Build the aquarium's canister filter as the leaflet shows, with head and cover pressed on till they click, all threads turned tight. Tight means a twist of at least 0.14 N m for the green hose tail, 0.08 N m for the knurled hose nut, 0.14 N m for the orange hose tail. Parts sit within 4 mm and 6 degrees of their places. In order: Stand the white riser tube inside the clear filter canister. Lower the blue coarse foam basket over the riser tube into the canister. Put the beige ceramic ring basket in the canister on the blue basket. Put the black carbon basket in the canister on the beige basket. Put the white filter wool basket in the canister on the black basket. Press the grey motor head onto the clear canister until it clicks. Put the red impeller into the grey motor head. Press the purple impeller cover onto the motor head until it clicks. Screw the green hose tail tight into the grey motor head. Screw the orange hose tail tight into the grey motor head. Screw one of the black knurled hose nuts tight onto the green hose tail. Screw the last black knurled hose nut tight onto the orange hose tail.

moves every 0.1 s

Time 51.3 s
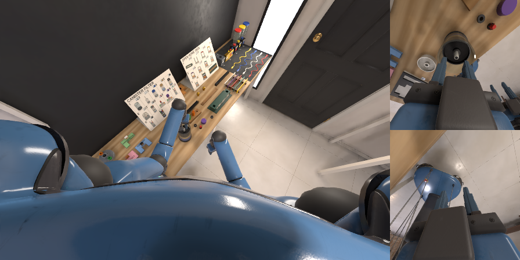C562 R530713322500600500590500544040e554650245 L478694359500600500599500488040e456645283

L474486478
L465499471
L461515469
L461527471
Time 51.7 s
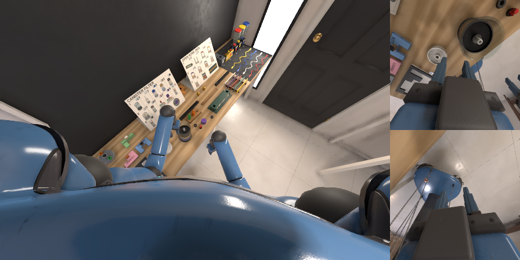C562 R531713322500600500590500544040e554650246 L463696347501600500599499488040e451649271

L465536474
L469541477
L473544480
L477542483
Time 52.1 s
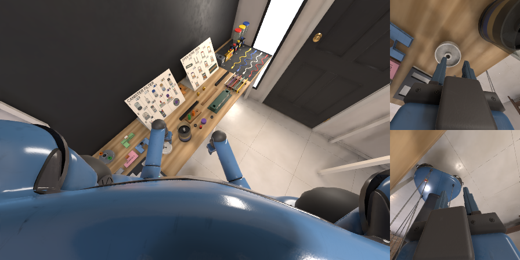C562 R530713322500600500590500544040e554650245 L450714337501600500599499488040e448650258

L482533488
L488522493
L495511496
hold
